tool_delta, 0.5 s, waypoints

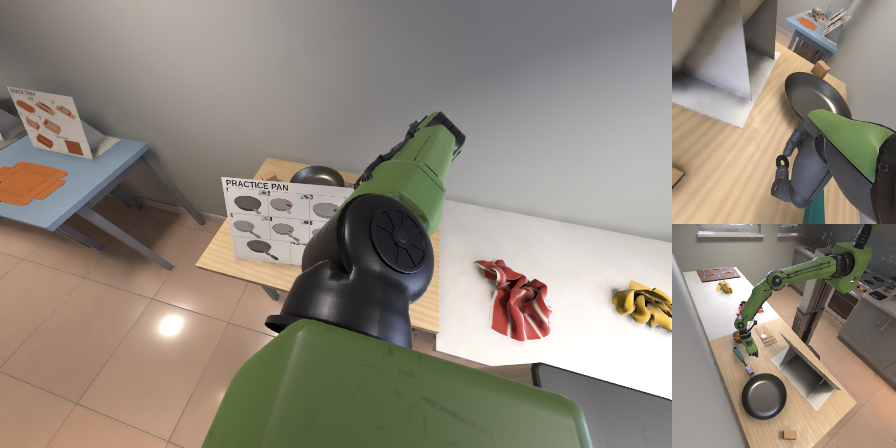R 146 679 577, 12 98 -14, -95 15 29, 7, tips 18 31 107, 18 61 108, 7 45 64, -10 42 57. Base. Head -74 56. Camera 755, 0 83 56, 100 0 0

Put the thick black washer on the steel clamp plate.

R433578461496486548493t500503498i500496498m500500500r500500500 B500500500
